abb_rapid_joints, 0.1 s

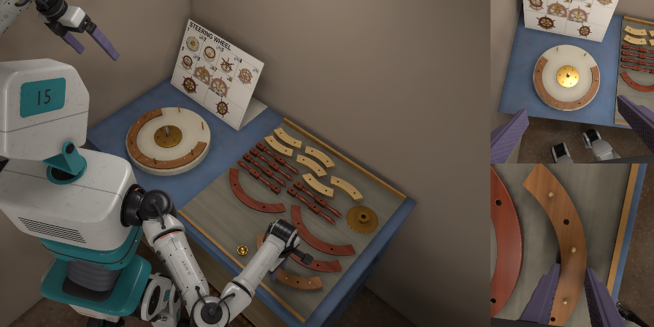R joints 96 141 -102 119 -98 85 98, 94 -576 32, 0 0 -100, -87 49 0, 36. L joints 142 19 -84 66 -55 106 -131, 417 51 529, 27 -25 -93, -23 -95 19, 128. Torso joints 361. Base. Camera -451 -595 1311, 59 14 -80, 23 -97 0
T_ROB_R: MoveAbsJ [96.0,141.3,-101.8,119.5,-98.0,85.3,98.4], vmax, fine, tool0;
T_ROB_R: g_MoveTo 35.6;
T_ROB_L: MoveAbsJ [141.9,18.6,-84.5,66.0,-55.0,105.7,-130.9], vmax, fine, tool0;
T_ROB_L: g_MoveTo 128.0;
Set_torso [361.3];
Set_base [0.0,0.0,0.0];

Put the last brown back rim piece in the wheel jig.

T_ROB_R: MoveAbsJ [95.3,141.6,-96.4,120.2,-95.2,89.4,98.4], vmax, fine, tool0;
T_ROB_R: g_MoveTo 0.0;
Set_base [-0.1,-0.1,0.0];
